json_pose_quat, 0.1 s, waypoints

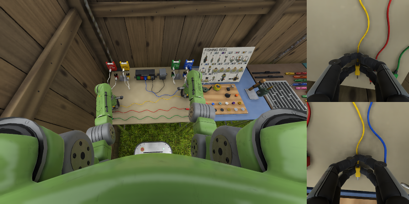R 550 -293 15, 1 1 -100, 99 14 1, 0, tips 19 -3 145, 18 6 147, -18 10 146, -18 -11 146. L 466 297 15, 1 0 -100, -99 -14 -1, 0, tips 18 3 147, 18 -6 147, -18 -11 145, -18 10 145. Base. Camera 96 -3 813, 45 -2 -90, -4 -100 0
{"right": {"position": [0.550, -0.293, 0.015], "rotation": [0.001, 0.654, 0.756, 0.006], "gripper": 0.000, "thumb": [0.019, -0.003, 0.145], "index": [0.018, 0.006, 0.147], "middle": [-0.018, 0.010, 0.146], "ring": [-0.018, -0.011, 0.146]}, "left": {"position": [0.466, 0.297, 0.015], "rotation": [0.004, -0.755, 0.656, -0.006], "gripper": 0.000, "thumb": [0.018, 0.003, 0.147], "index": [0.018, -0.006, 0.147], "middle": [-0.018, -0.011, 0.145], "ring": [-0.018, 0.010, 0.145]}, "base": [0.000, 0.000, 0.000]}

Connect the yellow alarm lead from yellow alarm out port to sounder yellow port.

{"right": {"position": [0.551, -0.293, 0.019], "rotation": [0.002, 0.657, 0.753, 0.006], "thumb": [0.018, 0.035, 0.114], "index": [0.018, -0.047, 0.094], "middle": [-0.018, -0.040, 0.099], "ring": [-0.018, 0.040, 0.099]}, "left": {"position": [0.466, 0.297, 0.018], "rotation": [0.005, -0.750, 0.661, -0.003], "thumb": [0.018, -0.037, 0.113], "index": [0.018, 0.046, 0.095], "middle": [-0.018, 0.039, 0.101], "ring": [-0.018, -0.038, 0.101]}}
